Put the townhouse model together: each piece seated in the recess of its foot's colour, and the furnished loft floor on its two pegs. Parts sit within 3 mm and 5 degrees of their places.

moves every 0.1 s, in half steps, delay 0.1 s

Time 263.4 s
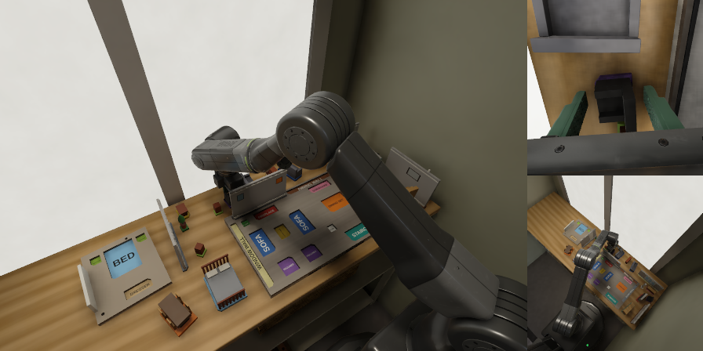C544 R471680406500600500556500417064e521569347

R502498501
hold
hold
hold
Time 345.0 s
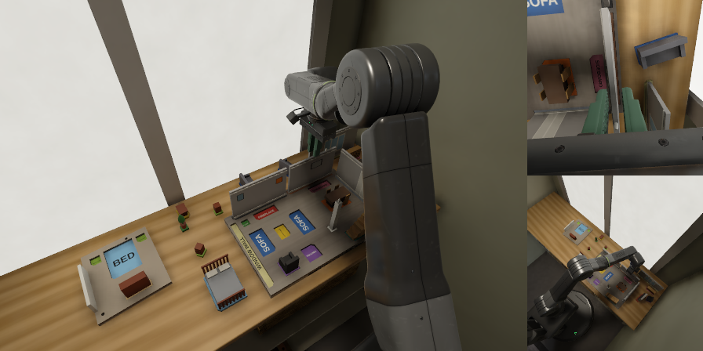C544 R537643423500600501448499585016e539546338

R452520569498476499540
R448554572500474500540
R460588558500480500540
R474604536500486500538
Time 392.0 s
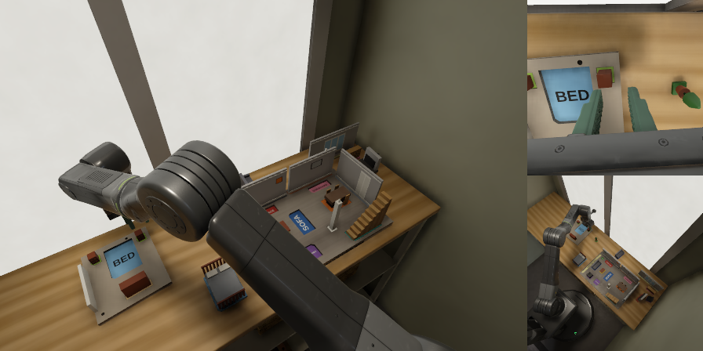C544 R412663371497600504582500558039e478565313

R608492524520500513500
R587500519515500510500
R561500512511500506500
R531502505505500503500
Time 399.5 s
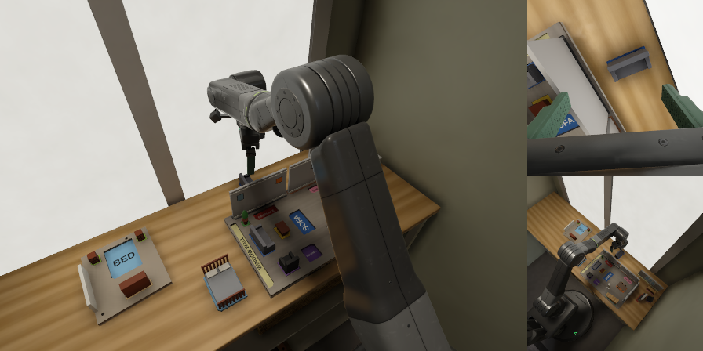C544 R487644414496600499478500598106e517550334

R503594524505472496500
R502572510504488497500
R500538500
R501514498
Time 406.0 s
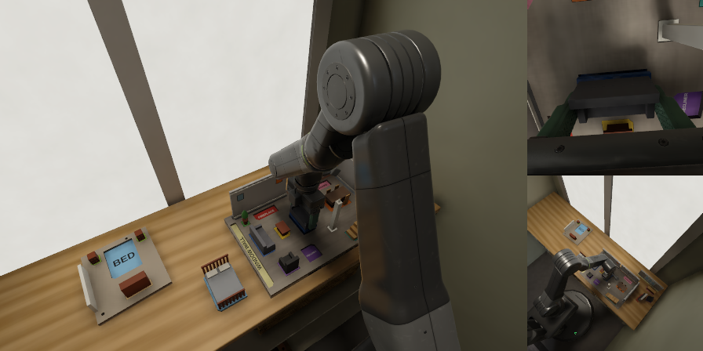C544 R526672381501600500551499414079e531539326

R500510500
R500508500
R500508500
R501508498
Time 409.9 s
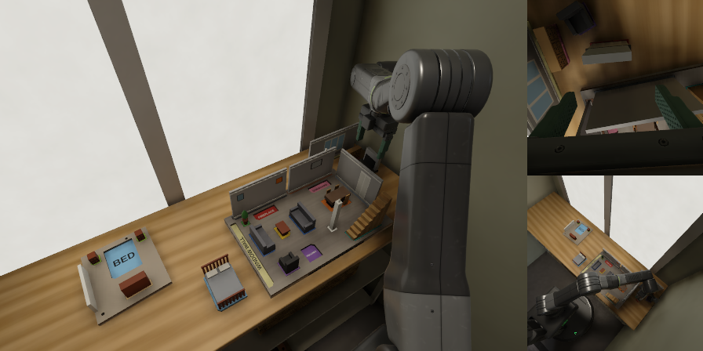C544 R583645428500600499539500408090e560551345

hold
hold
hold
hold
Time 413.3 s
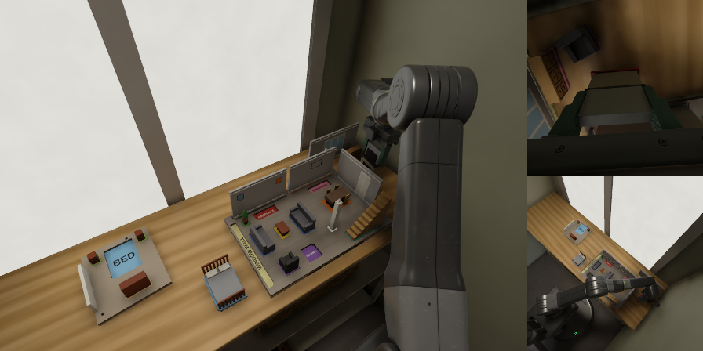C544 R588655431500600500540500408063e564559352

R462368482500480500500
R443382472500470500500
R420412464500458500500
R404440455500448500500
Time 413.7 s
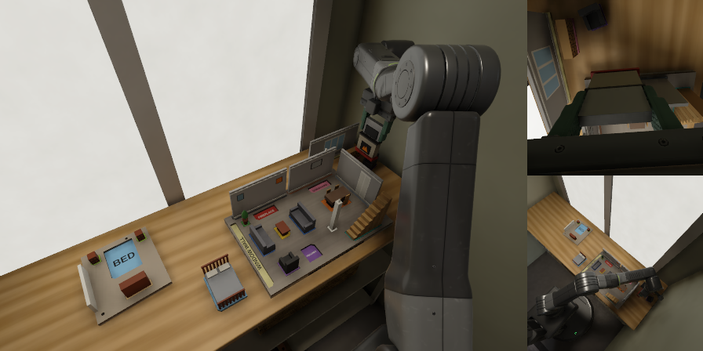C544 R579629427500600501555500417063e559548341

R394470452498444499500
R391490449500442500500
R390500450499440502500
R391500449499440502500
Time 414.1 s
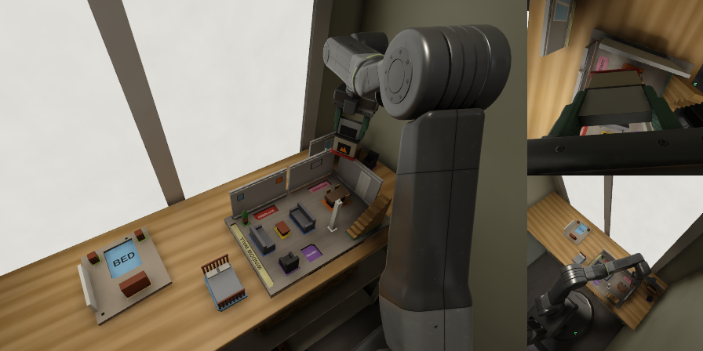C544 R556624417500600501584500446063e550538330

R390502450500442500500
R390500448500442500500
R389500450499440502500
R390502450499440502500
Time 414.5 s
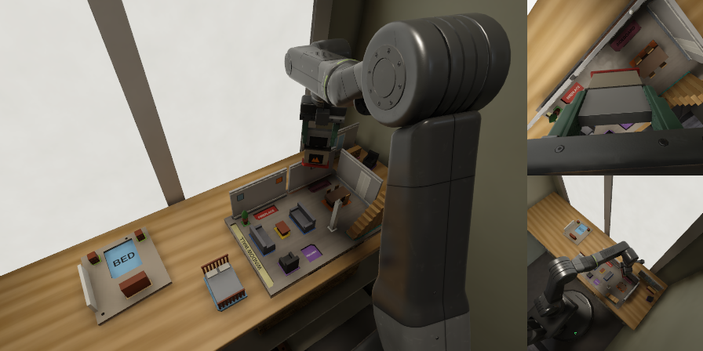C544 R533624407500600501599500488063e541533321

R392510451500442500500
R393522450500444500500
R402550454499448502500
R416580462499454502500
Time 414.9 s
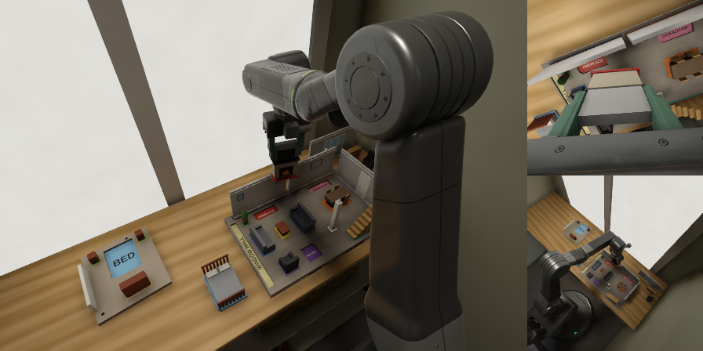C544 R510627396500600500595500530063e533532314

R440608472500466500500
R462620482500480500500
R482604491499490502500
R494574494
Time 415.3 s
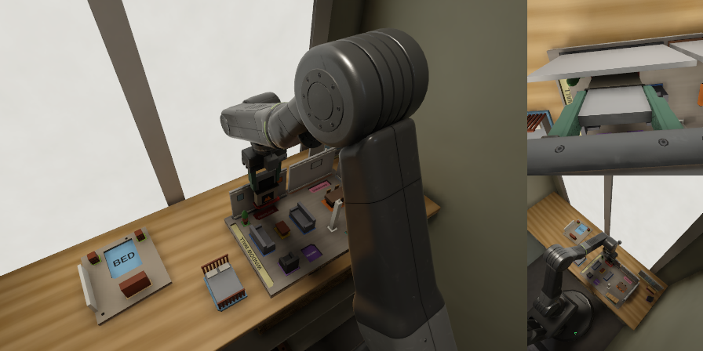C544 R498650391500600500586500550063e524537319

R501538498502500501500
hold
hold
hold
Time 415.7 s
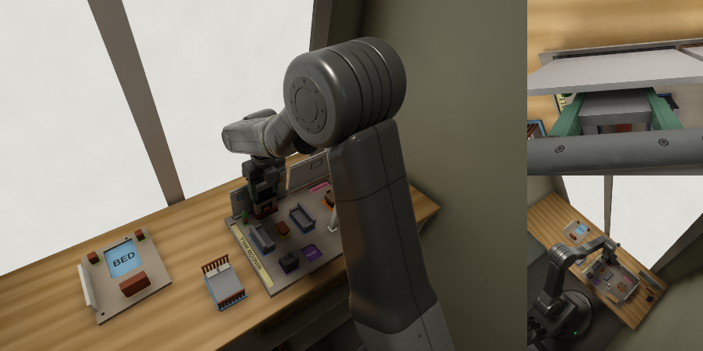C544 R498657391500600500586500551063e521540323

hold
hold
hold
R502500501
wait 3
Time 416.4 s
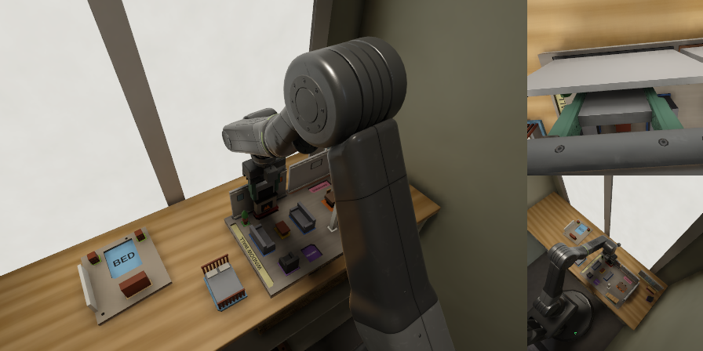C544 R498657391500600500586500551063e521540323

R501504498
R501508498
R501510498
R501508498
R501508498
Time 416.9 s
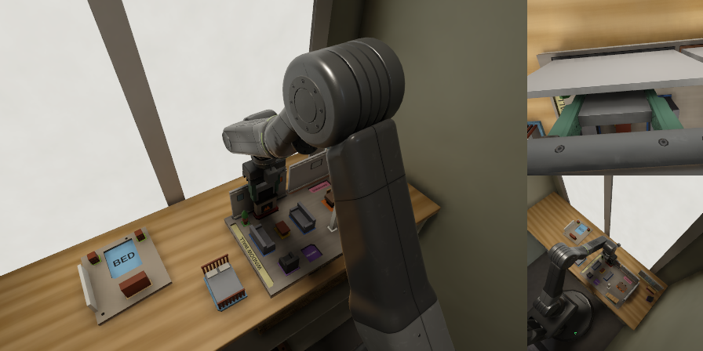C544 R498658391500600500586500551063e521540323

R501508498
R501510498
R500510500
R500508500
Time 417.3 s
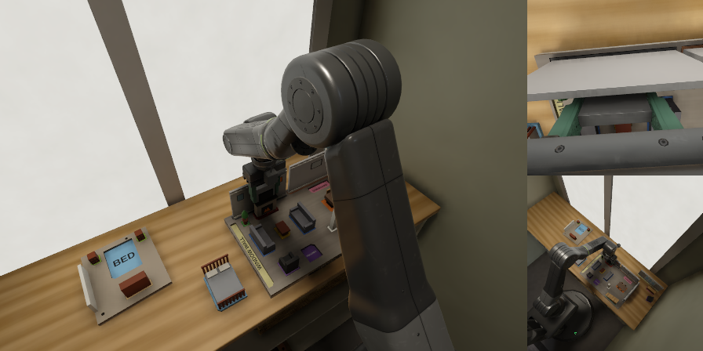C544 R498660391500600500586500551063e520541324

R501506498
R501504498500500500500
hold
hold
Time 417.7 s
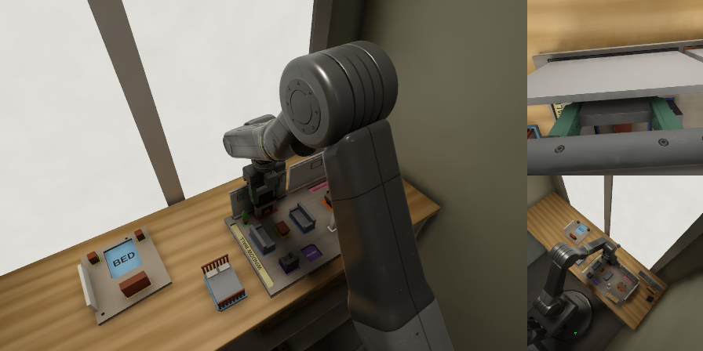C544 R498661391500600500586500551063e520542325

R501500498500500500510
R501500498500500500508
hold
hold
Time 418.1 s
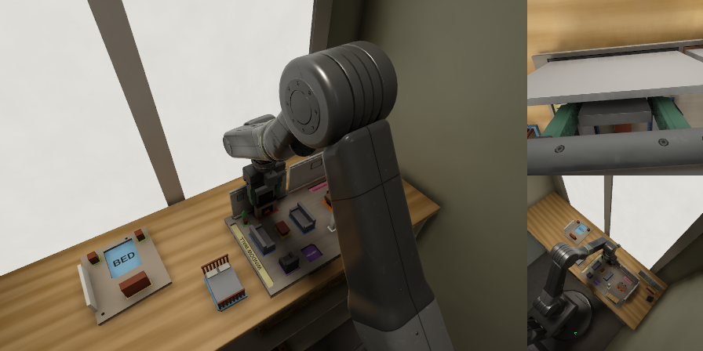C544 R498661391500600500586500551073e520542325

hold
hold
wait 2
R500482500
R500460500
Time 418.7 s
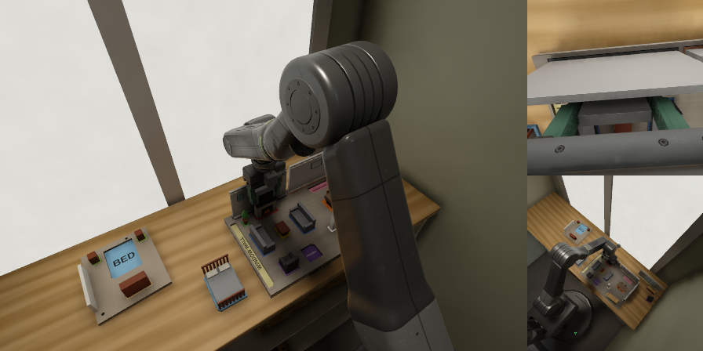C544 R498661391500600500586500551071e520542325

R501434498
R503420499500500500493
R515424506
R532440517500498500500
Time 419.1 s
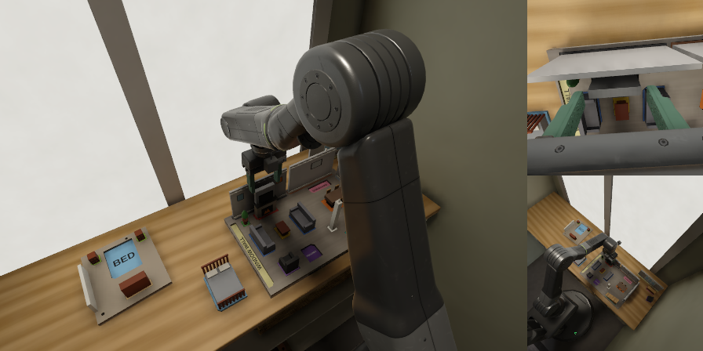C544 R499646392500600500586500551071e523537319

R564458532500494500500
R593474547500492500500
R612490558500490500500
R621500562500490500500
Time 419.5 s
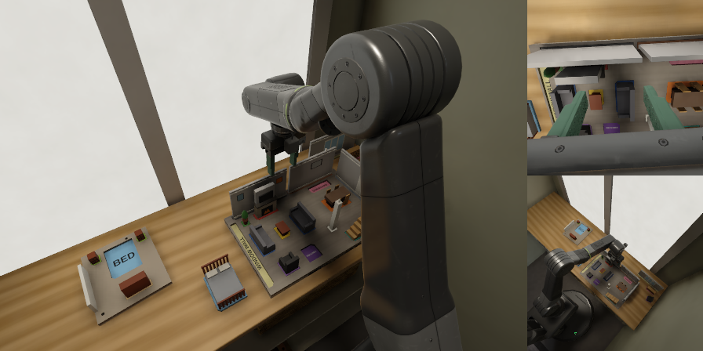C544 R514638400499600500584501555064e531535319

R624506564501490498500
R623508563501490498500
R621510562501490498500
R623508563500490500500
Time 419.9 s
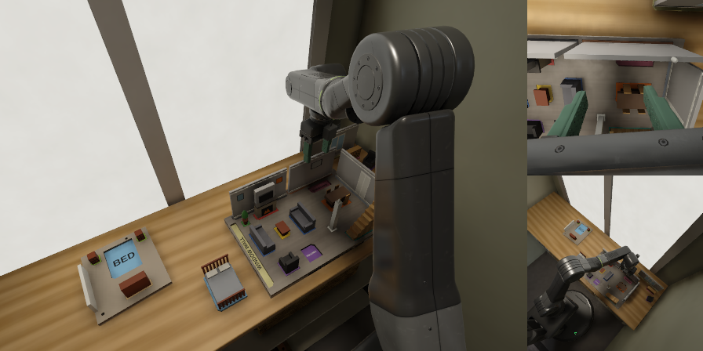C544 R540639413499600500579500561064e540539329

R623508563500490500500
R623508563501490498500
R623512563501490498500
R619518561501490498500
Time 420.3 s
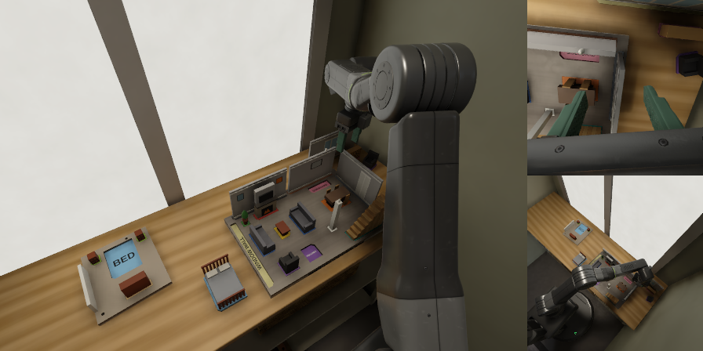C544 R566641427500600499574501567064e551547341

R610534557501490498500
R594550548503492499500
R570570535
R545578522500496500500
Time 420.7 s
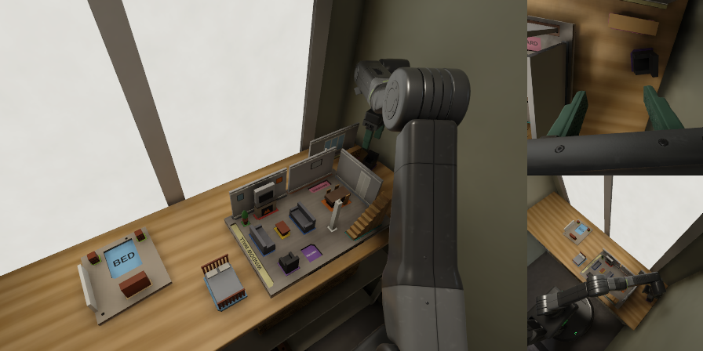C544 R589649439500600500570500571064e563560353

R521568511
R507548504
R499526497
hold
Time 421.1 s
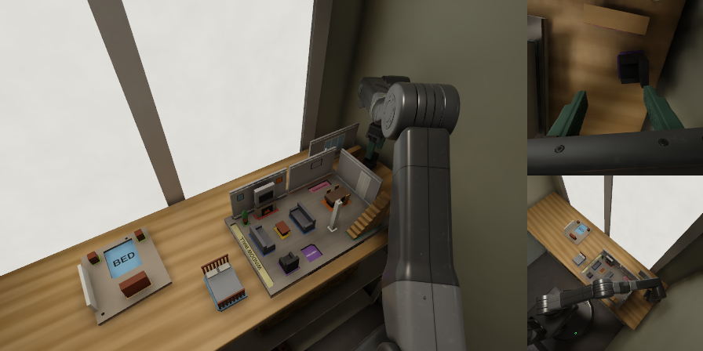C544 R593662441500600499569501572064e566570359

hold
hold
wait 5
R503480511
R509466525
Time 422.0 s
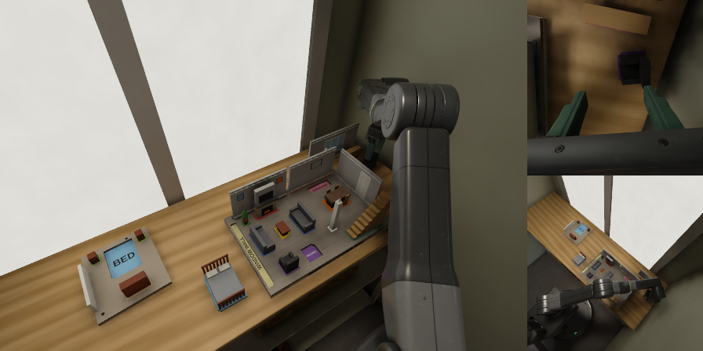C544 R593662441500600500569501572064e566570359

R510486528
R508526523
R506564514503500499500
R504590509
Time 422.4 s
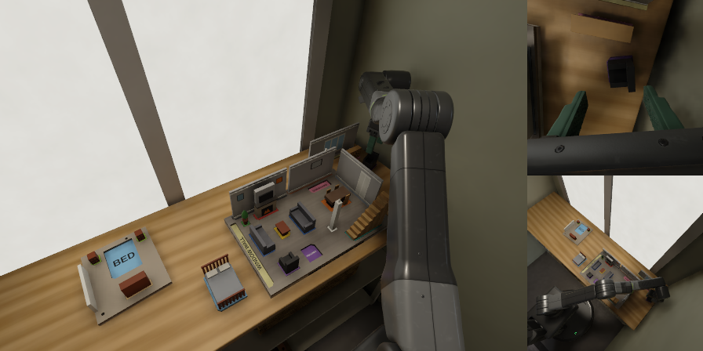C544 R595660446500600499569501572064e567575362

R501588503
R500570500500500500500
R501538498
hold
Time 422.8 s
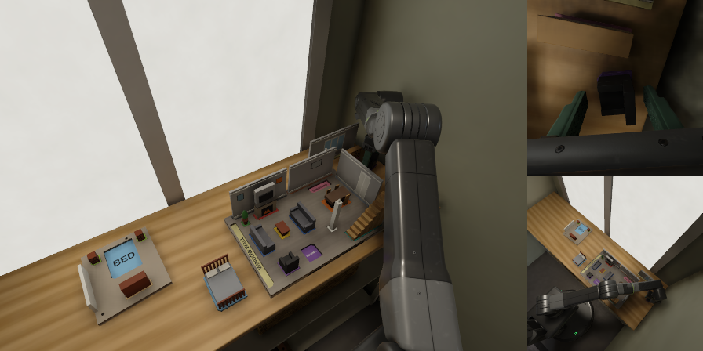C544 R595678448500600500569500572064e568584366

hold
R498498499500500500467
hold
R499500497
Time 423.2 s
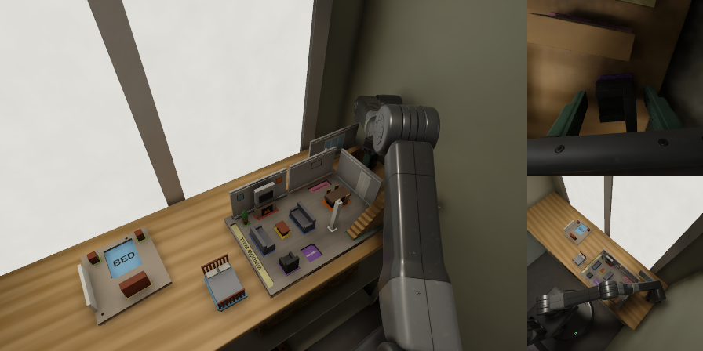C544 R595679448500600500569500572064e568585367

hold
hold
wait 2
R498500499500500500492
hold
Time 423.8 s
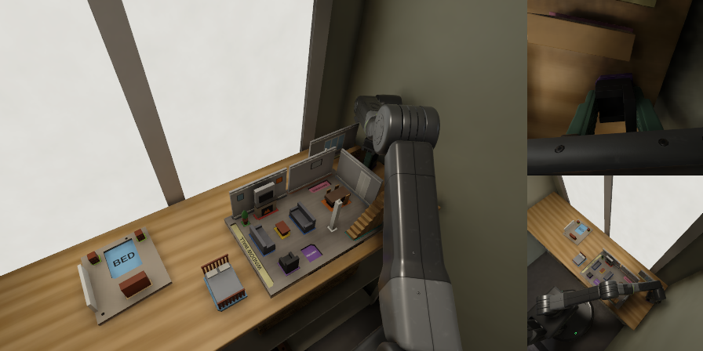C544 R595679448500600500569500572037e568585367

hold
hold
R499472497
R499440497500502500500
R496402491501504498500
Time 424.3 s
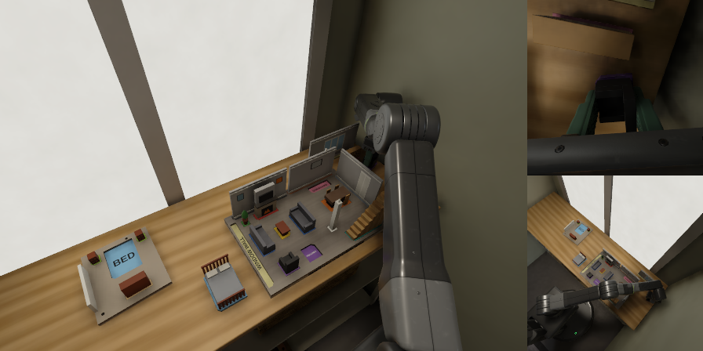C544 R595676448500600500569500572037e568584366

R491384484500508500500
R479372471500516500500
R469382456500524500500
R455402435500534500500
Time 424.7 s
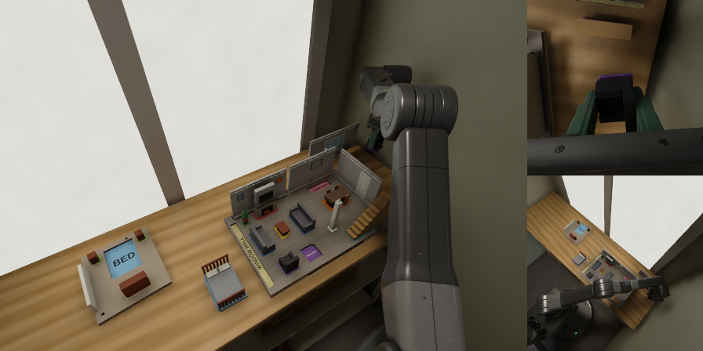C544 R592651444500600500575500566037e566571360

R445426421500544500500
R439456411500550500500
R436478404499552502500
R433490401497554501500
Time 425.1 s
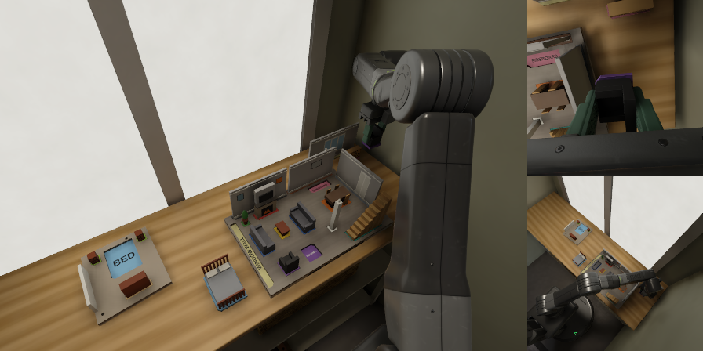C544 R581638427501600501593499538037e560550344

R432492402497554501500
R434494403500554500500
R434494403500554500500
R432494402499556502500
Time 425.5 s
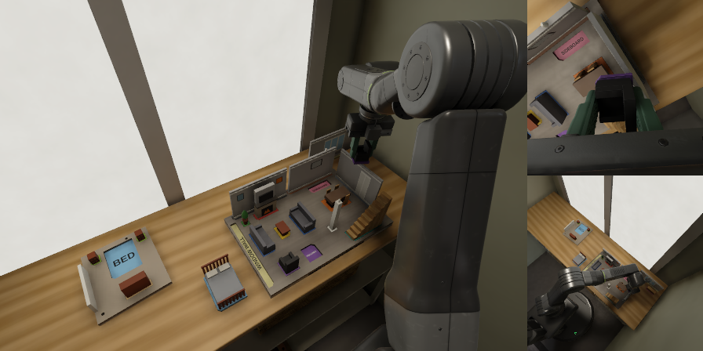C544 R566636406501600501600499499037e554536327

R434494403499556502500
R434494403500554500500
R432496402500554500500
R434496403499554502500
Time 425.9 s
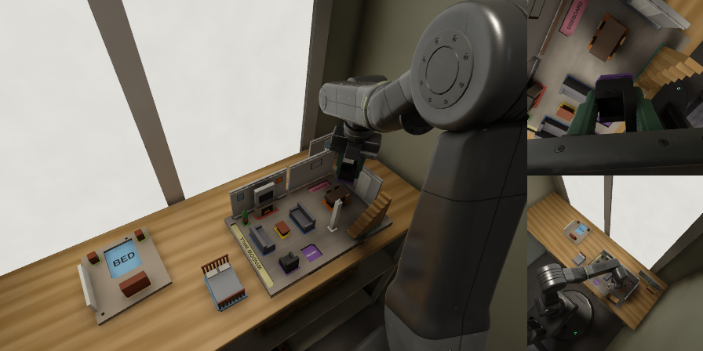C544 R552635386501600501591500460037e549527310

R435500406499554502500
R435520409497554501500
R438546412499552502500
R450578428500542500500
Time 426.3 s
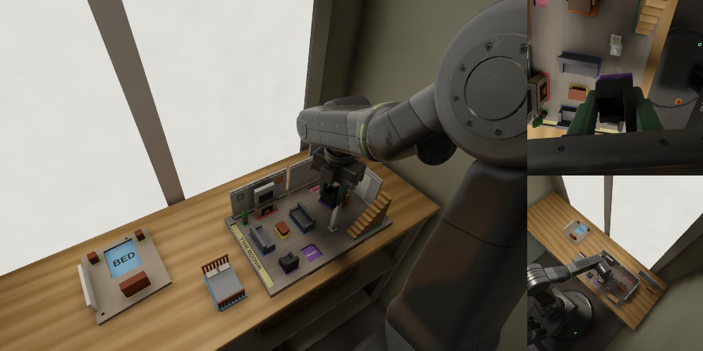C544 R538637366501600500569500427037e546522294

R462604443500532500500
R476622464499522502500
R486622479499512502500
R494598490
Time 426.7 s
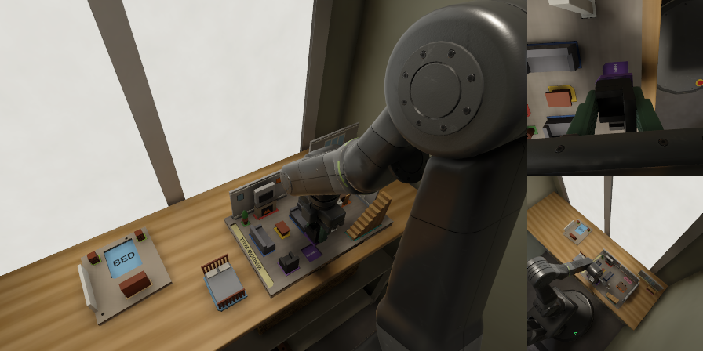C544 R531660355500600500552500414037e539525300

R497568496500502500500
R499536497
hold
R500500500
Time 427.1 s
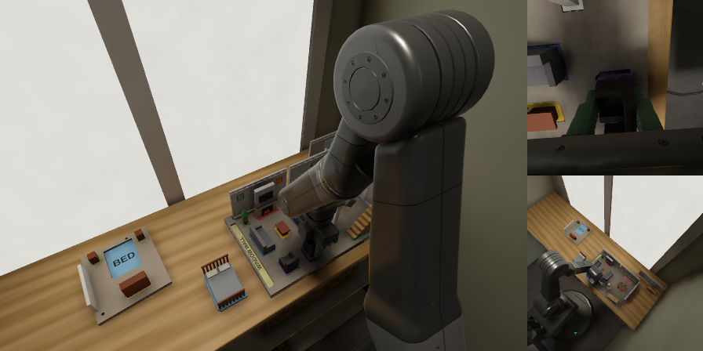C544 R530672354500600499550499414037e533531313

hold
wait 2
R502502501
hold
hold
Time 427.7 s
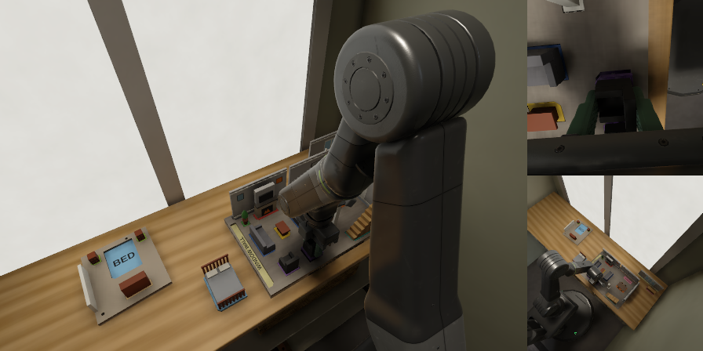C544 R531672355500600500551499414037e533531313

hold
R500506500
R500508500502500501500
R500510500
R501508498
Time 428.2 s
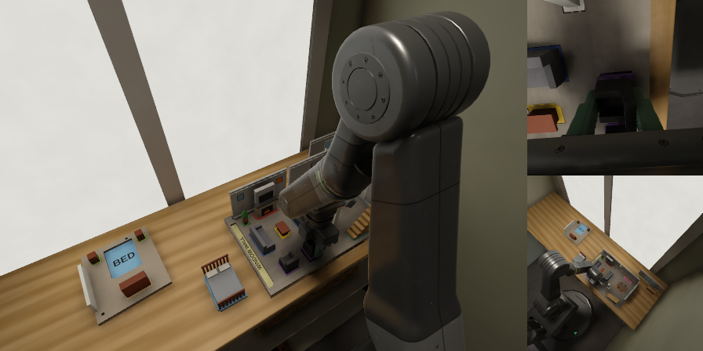C544 R531673355500600500551500414037e532532314

R500508500
R500508500
R500510500
R501510498
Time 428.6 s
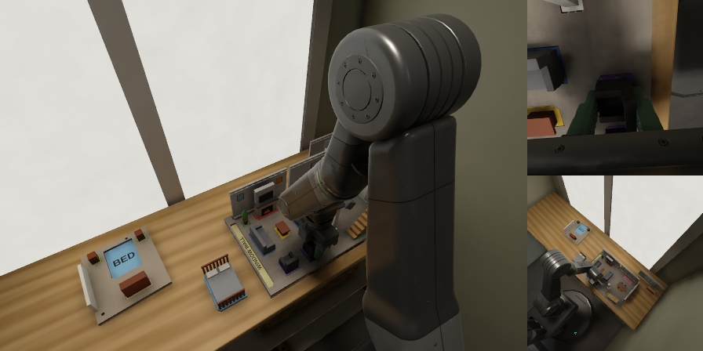C544 R531675355500600500551500414037e532532315

R500510500
R501508498
hold
hold
